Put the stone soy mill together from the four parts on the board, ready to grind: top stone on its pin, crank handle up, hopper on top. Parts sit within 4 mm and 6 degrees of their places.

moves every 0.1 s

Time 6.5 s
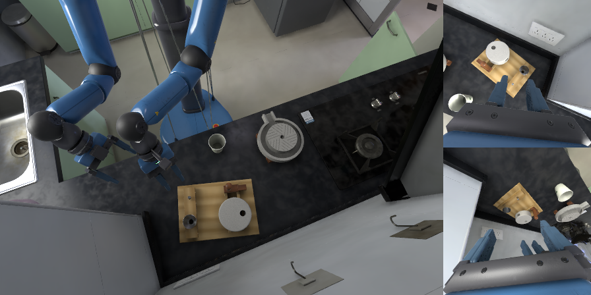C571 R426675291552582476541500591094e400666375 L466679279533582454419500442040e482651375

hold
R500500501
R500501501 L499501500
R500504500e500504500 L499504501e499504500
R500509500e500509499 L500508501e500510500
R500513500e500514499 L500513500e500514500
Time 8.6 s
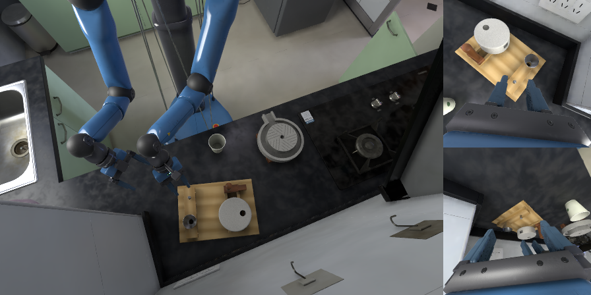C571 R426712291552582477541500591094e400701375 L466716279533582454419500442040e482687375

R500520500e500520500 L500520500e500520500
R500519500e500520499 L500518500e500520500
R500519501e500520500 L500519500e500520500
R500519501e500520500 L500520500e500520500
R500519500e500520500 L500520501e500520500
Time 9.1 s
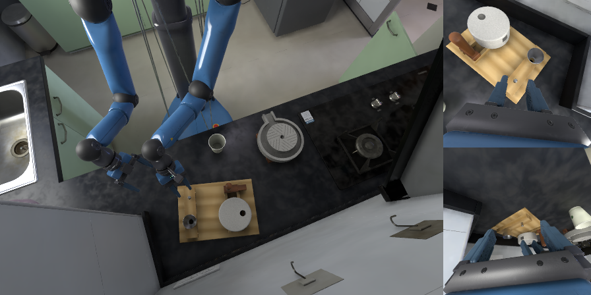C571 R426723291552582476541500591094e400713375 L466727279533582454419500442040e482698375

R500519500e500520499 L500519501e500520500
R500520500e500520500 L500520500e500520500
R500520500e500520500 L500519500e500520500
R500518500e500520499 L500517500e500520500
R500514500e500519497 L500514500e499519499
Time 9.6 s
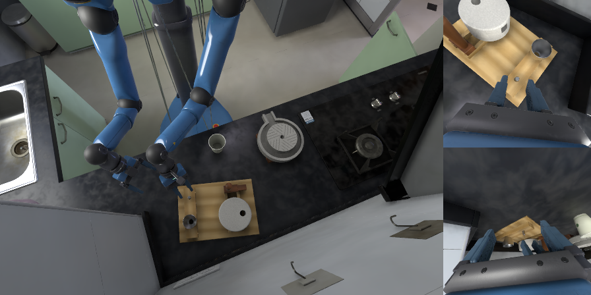C571 R426734291552582477541500591094e400724375 L466738279533582454419500442040e482709375

R500510500e500514498 L500510500e499514499
R500505500e500507499 L500505500e500507500
hold
R500500501
hold
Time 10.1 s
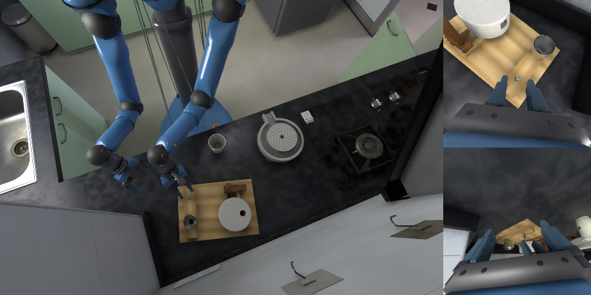C571 R426736291552582476541500591094e400728374 L466740279533582454419500442040e482713375

hold
hold
L502506498
L504511495
L505513492
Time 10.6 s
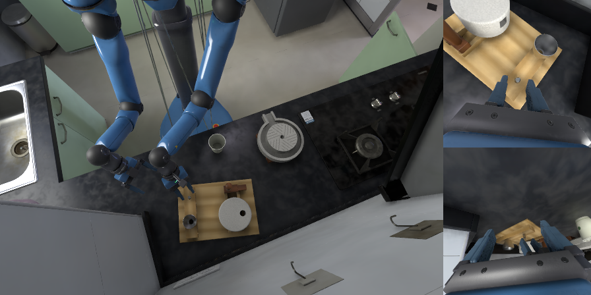C571 R426736291552582476541500591094e400728375 L466743278533582454419500442040e482713375

L505514491
L505513493
L504511494
hold
hold
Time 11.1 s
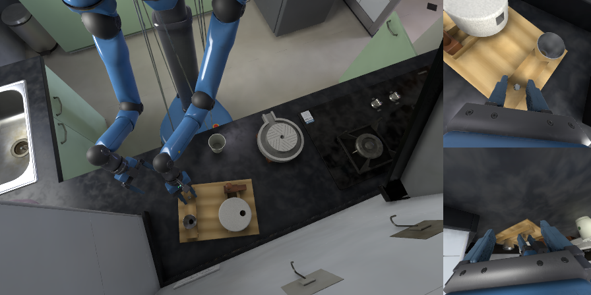C571 R426737291552582476541500591094e400728375 L469749274533582454419500441040e483712373

hold
L500500500500500499460
hold
hold
hold
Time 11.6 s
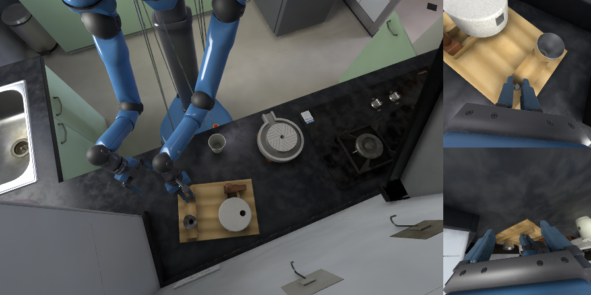C571 R426737291552582476541500591094e400728375 L469749274534582454419501441019e483712373

L500500501
hold
hold
hold
L500495500
L500489500
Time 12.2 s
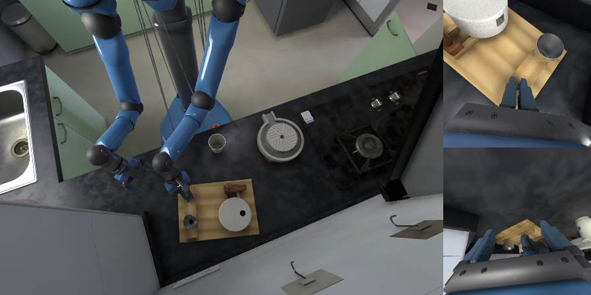C571 R426737291552582476541500591094e400728375 L469748274534582454419501442011e483712373

L500483500
L500479500
L501472501500499500500
L503464502
L507456504500498500500
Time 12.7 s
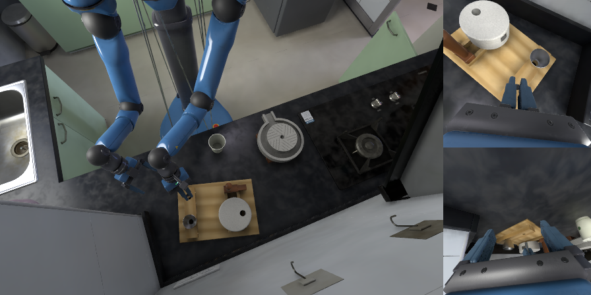C571 R426737291552582476541500591094e400728375 L470732275534582454419500441011e482710371

L514454508500497500500
L527464517500497500500
L539478524500496500500
L546490528500496500500
L548497529499497499500
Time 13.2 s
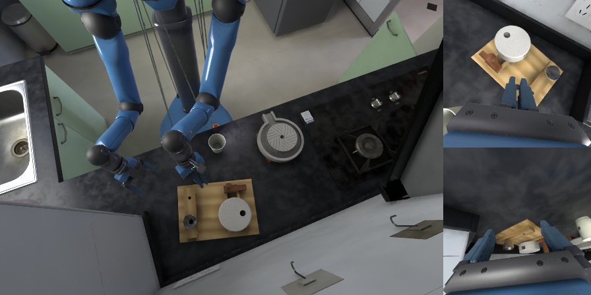C571 R426737291552582477541500591094e400728375 L488718286536582455423499436011e488714373

L548500529498497499500
L548500529498497499500
L547500529498497499500
L547500529498497499500
L548500529499497499500
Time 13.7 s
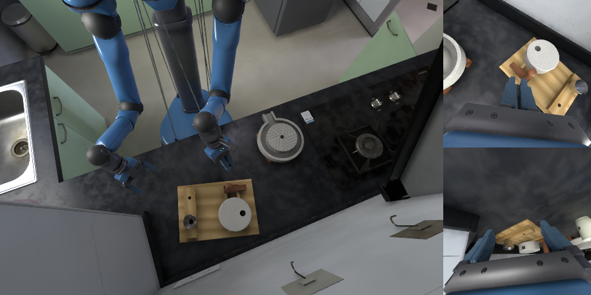C571 R426737291552582477541500591094e400728375 L514717303539579453426497433011e500725386

L548501530499497499500
L548501530499497498500
L548500530500497498500
L547500529500496499500
L547500529500496499500
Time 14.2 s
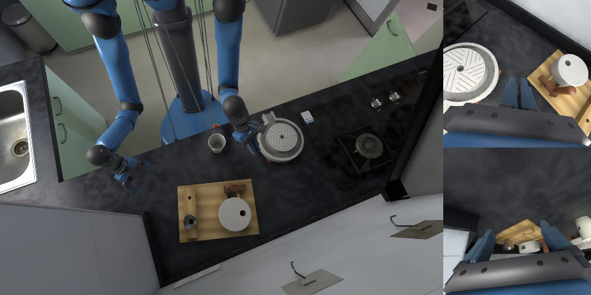C571 R426737291552582476541500591094e400728375 L540718319543578455430497429011e510730399

L547500530500496499500
L547500530501496499500
L547500529501496499500
L545503529501495500500
L539510526502496501500
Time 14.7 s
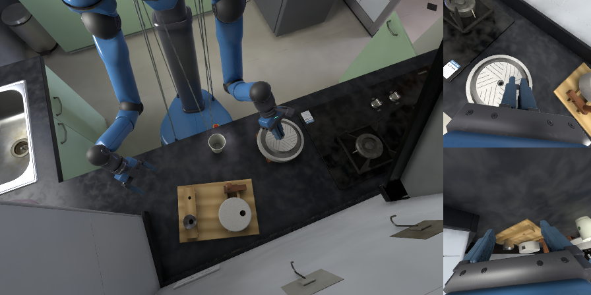C571 R426737291552582476541500591094e400728375 L566719336546579459436498423011e517732408

L531517521503497501500
L518520512504498502500
L506517505503499502500
L501510501
hold
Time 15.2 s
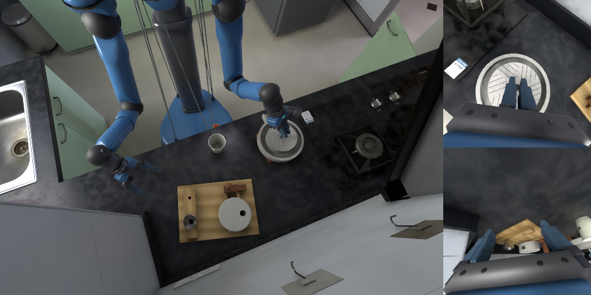C571 R426737291552582476541500591094e400728375 L573727340545582464437500422011e517733413

L499500500
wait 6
L500500500
L500501500
L500503500
L500505500
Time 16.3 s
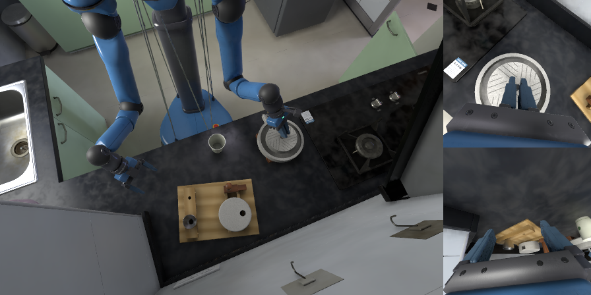C571 R426737291552582476541500591094e400728375 L572728340545582464437500422011e517733413

L500508500
L500509500
L500509500
L500509500
L500507500
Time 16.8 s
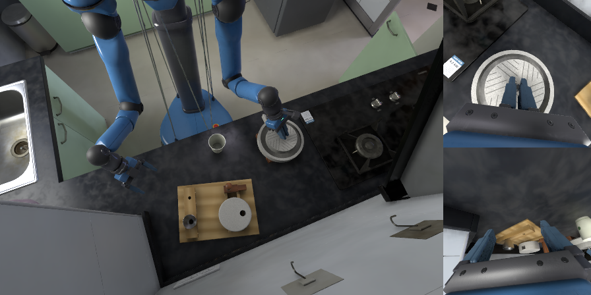C571 R426737291552582476541500591094e400728375 L572733340545582464437500422011e515734416

L500504500
L500502501
hold
hold
hold
L500501500501500500523
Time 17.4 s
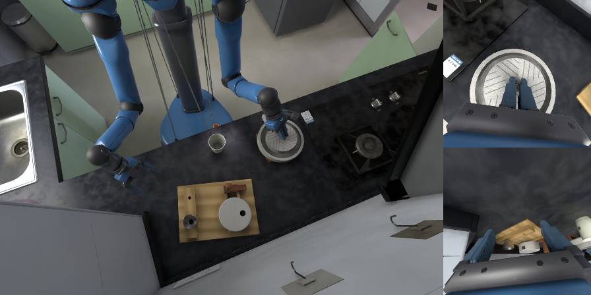C571 R426737291552582476541500591094e400728375 L572734340545582464437500422011e515734417

hold
hold
hold
hold
hold
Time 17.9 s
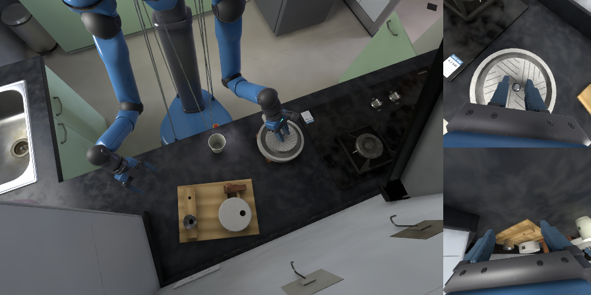C571 R426737291552582476541500591094e400728375 L572734340545582464437501422034e515734417

L500499500
hold
R504499498 L498495502499500499500
R512498495500499500500 L494488505498500499500
R523497490500497500500 L491480506496500499540
R533496485500496500500 L490473505494499500540
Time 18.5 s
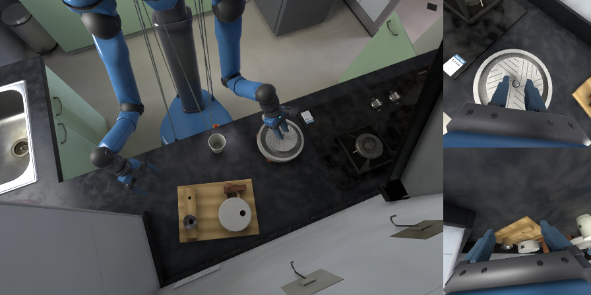C571 R432736289553582478539500592094e402727372 L570729342546580462437499422034e514734418

R541495482500495500500 L489474496493497504540
R545494481500495500500 L489480481492496508540
R546494479500495500500 L490488473491495511540
R546494479500495500500 L491495474491493514532
R546494480500495500500 L490499475493493516500
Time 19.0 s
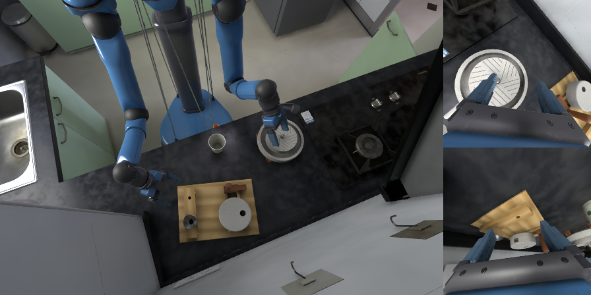C571 R456733278554582484530499595094e412719359 L564720333537580453447476419091e518732408

R546495480499494500500 L489499474494493517500
R547497479499494500500 L487499471495493518500
R547500479500495500500 L487500469497493518500
R544505480500496499500 L487502468498492518500
R540510481499496499500 L486503468499492519500
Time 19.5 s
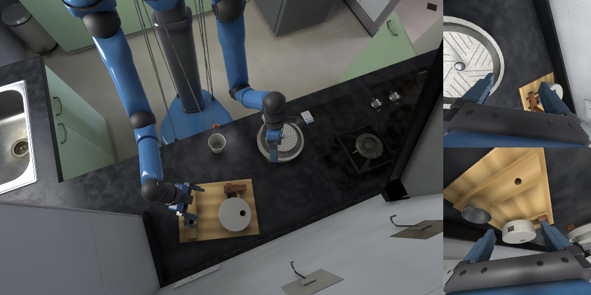C571 R482733267556582490520499598094e424705346 L558720316516585450472456415094e524728396

R532510485499497500500 L486504469500492519500
R522507490499498500500 L487505470502492519500
R512505495 L487506471504492518500
R505502498 L487507472505492518500
L487509472506493518500
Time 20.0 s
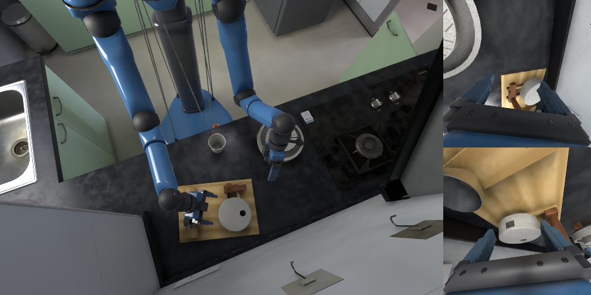C571 R494737262556582491516500599094e430697341 L551723300495589455499455411094e529720383

R499500499500499500500 L487510473508493518500
L487511473509493517500
L488512472509493517500
L488512472509492516500
L488511473509492515500
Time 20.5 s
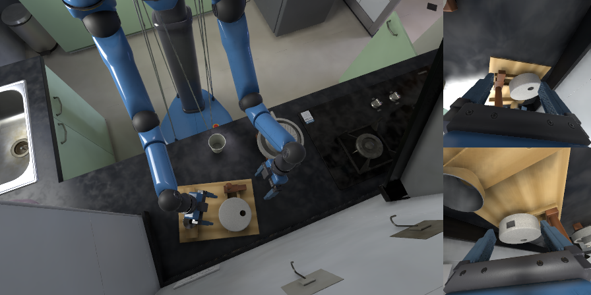C571 R494737262557582492515500599094e430696341 L543731283467589468528477407094e534709370

L488511473509492515500
L489511472508492514500
L491510475506493512500
L493507483504495508500
L496504490502497504500
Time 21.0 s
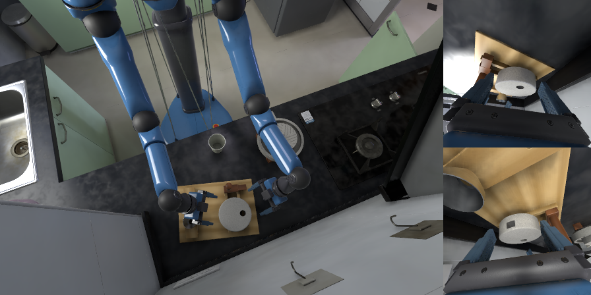C571 R494737262557582491515500599094e430696341 L538736270450583475542498409094e537695358

R500499501 L499501496500499502500
L500500499
hold
hold
hold
R502503500 L498504500
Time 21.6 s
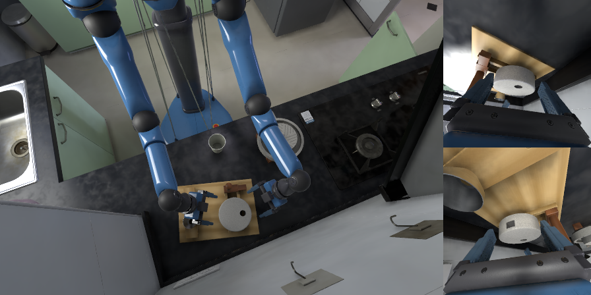C571 R494737262557582492515500599094e430696341 L537737268448582475544500410094e537694357

R504508499 L496508499
R506512498 L495512497
R508515498 L494515496
R508516498 L492516496
R508515498 L492515496
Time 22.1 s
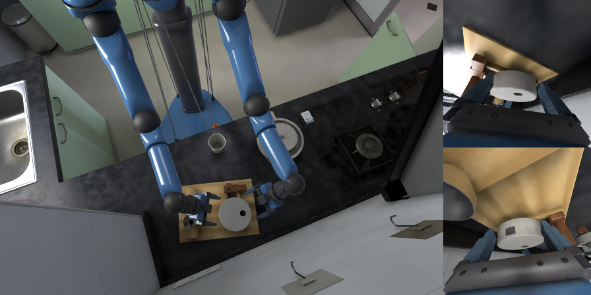C571 R497744261557582492515500599094e433693339 L534744266448582475543500410094e536693356

R508511499 L493512496
R507508500 L493508497
R508503501 L492504499
R510500501500501500494 L490501499501500500494
R510500502 L489500499
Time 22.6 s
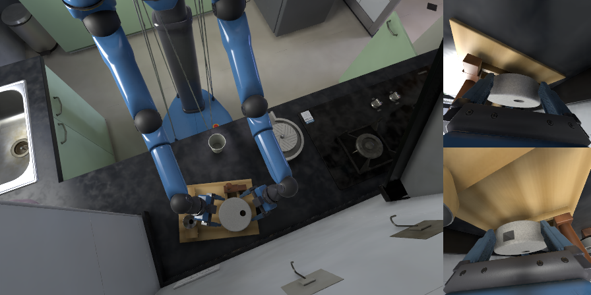C571 R501748261557582491515500599094e435689338 L530748265448582475544500410094e534692355

R512499503 L487499499
R513498503 L486498499
R513496503 L486495499499502502500
R513491503 L486491499
R513486503 L487487499
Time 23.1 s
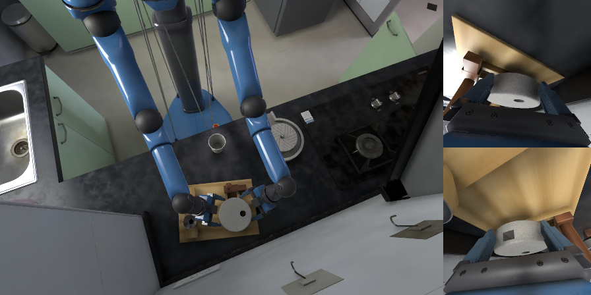C571 R501748260554584491517499599094e436688338 L530747265452584475546500411093e533694356

R513482504 L487484500
R512480504498498496500 L486483501
R512484504 L486487501
L486491500
hold
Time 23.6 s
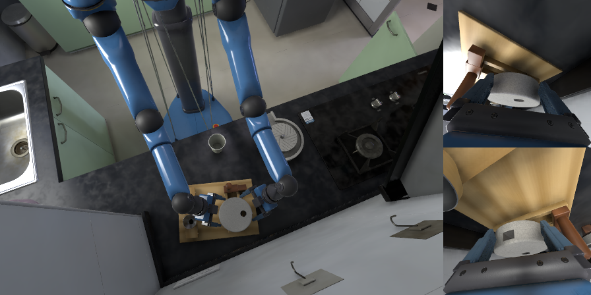C571 R502744260554584491517499598094e436688338 L530743265452584475546500411094e533694356

hold
R512491504
hold
hold
R512485504 L486489501
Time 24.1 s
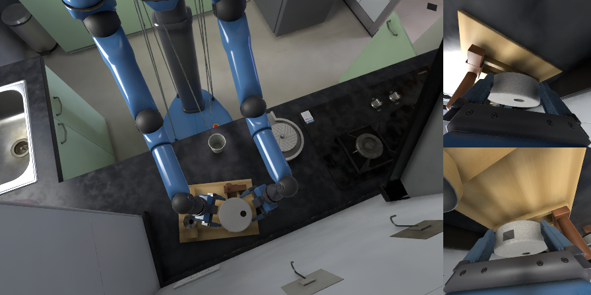C571 R502744260553584491518499598094e436689338 L530743264452584475546500411094e533694356

R512478504 L486483500
R512471504498498497500 L486476500498503504500
R512465504 L487469500498503505500
R513459504498498497500 L487463500
R512456504 L486460500498503504500
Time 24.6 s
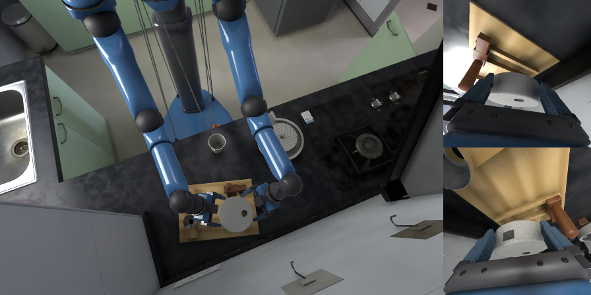C571 R502732260552585491518500598094e437688338 L530732264450583475546501411094e533693355

R512459504499498497500 L486463501498503505500
R512465505499498497500 L486469501
R512473504 L487476500
R512479504 L487482500
R512485504 L486487500
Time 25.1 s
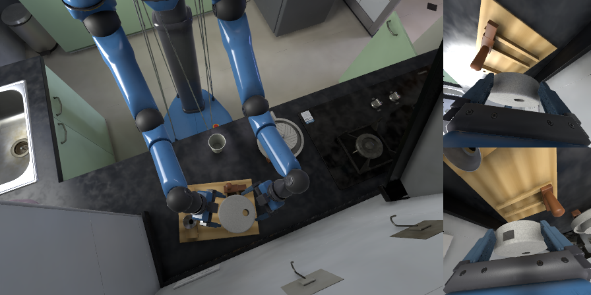C571 R502720260551586491518500598094e438685337 L530720264449582475547502412094e534690353

R512489504
R512491505
hold
hold
hold
B499498507
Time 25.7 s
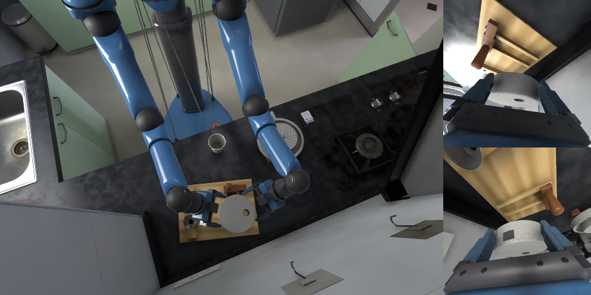C571 R502719260551586491518500598094e438685336 L530719264449582475547502412094e534690353

B496494519
B494490532
B492487543
B490484554
B488482562
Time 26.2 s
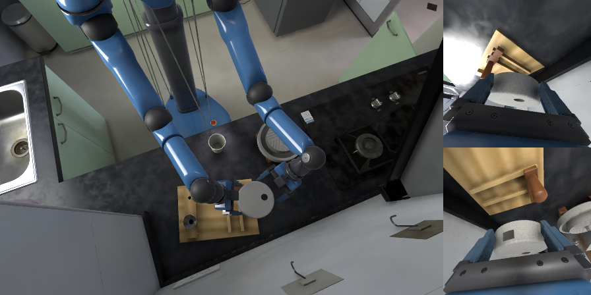C571 R519719271552586498504500600094e445685338 L546719279453582468558502419094e539689368

B487480568
B487478572
B487478573
B488479571
B488480567
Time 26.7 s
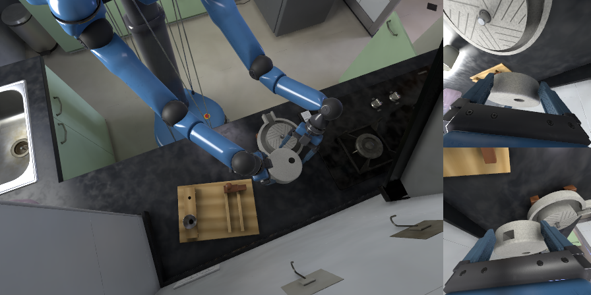C571 R549718300550586512477500597094e460685344 L573719315463582456578502438094e542690398

B489482562
B490484553
B492488542
B494491531
B497495518
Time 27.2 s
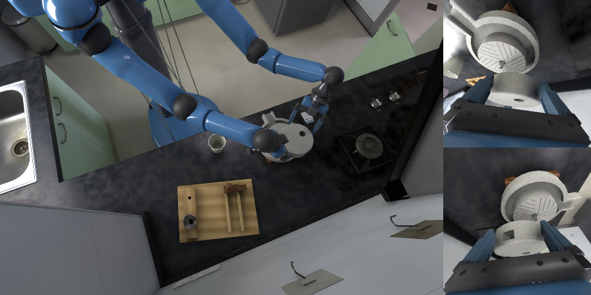C571 R565718325547586521458500591094e469685350 L586718344472582450589502454094e539690419

hold
hold
hold
R507491511501498496500
hold
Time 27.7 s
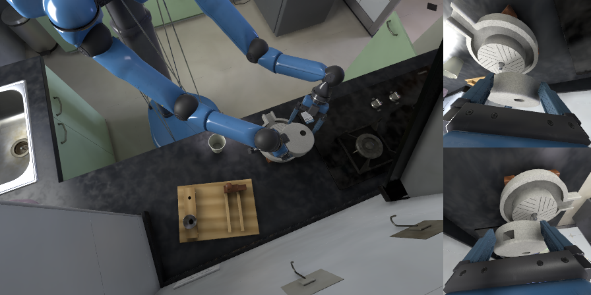C571 R565719324547586521458500591094e469685351 L586719344473582450589502454094e539690420

hold
R507492511
hold
hold
hold
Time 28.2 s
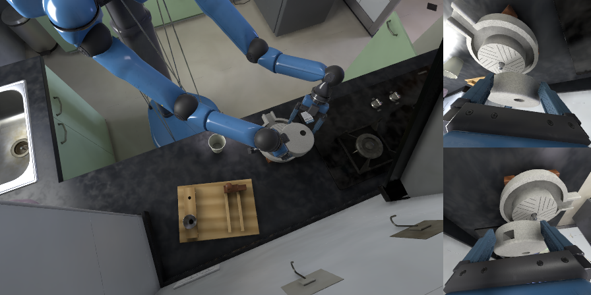C571 R565719325547586521458500591094e469685351 L586719344473582450589502454094e539690420

R505492514501499496500 L487495494496505501500
R503493517501501496500 L486496496496507502500
R502495520502503496500 L486497499496509502500
R501496522501505496500 L486497500496511501500
R500497524501507496500 L484500502497513501500
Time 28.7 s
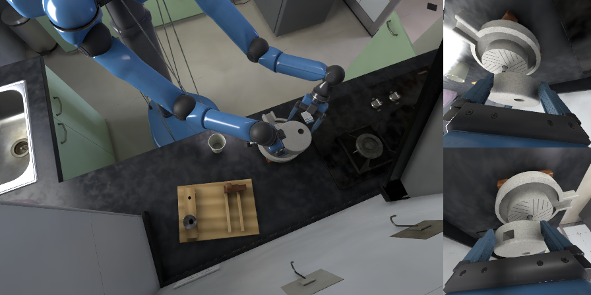C571 R563720329548586517467500594094e467692354 L585720347468582452584501446094e539689420

R498498526501508495500 L483501503497514502500
R498497527500508495500 L482501504497514503500
R499497526500508495500 L482501504498514502500
R501497523501507495500 L483500503498513502500
R503496519501505495500 L483500501497512503500
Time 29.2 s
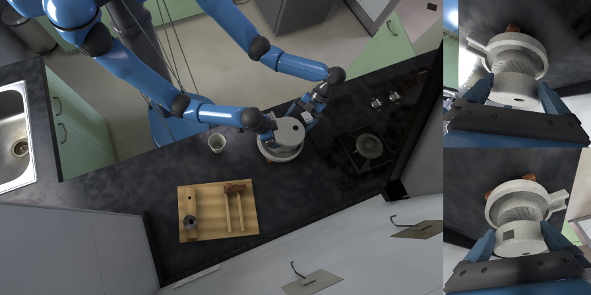C571 R558723338550586508484500599094e461704363 L583723351461582458574501433094e541688421

R505494515500503495500 L484499499497509503500
R506493512500501495500 L485498498498508503500
R507492510 L485497497
hold
R508491508499498495500
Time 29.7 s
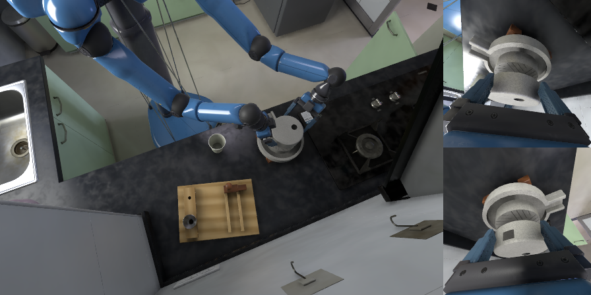C571 R556724340550586506489500599094e459707365 L582724352458582460570501429094e541687421

hold
hold
hold
R507490506500498496500 L485496494498505503500
R506490505 L483496493498505504500
R507492505 L484498494
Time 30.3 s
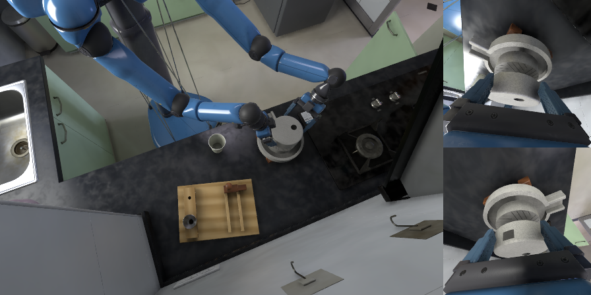C571 R556724340549587505490500599094e459706365 L582724352457581461570502428094e541687420

R508494507500498495500 L485500495
R509496507 L486501496
R509497507 L486502496
R509498507 L486504496
R509498507 L486504495
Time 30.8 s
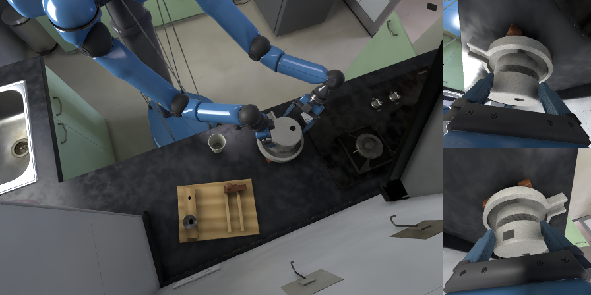C571 R556727340549587505490500599094e458707365 L581727352457581461570502428094e541688421

R509498507 L486504495
R509498507 L486504495
R508498507 L485503496
R509497507 L486502496
R509496506 L486502495
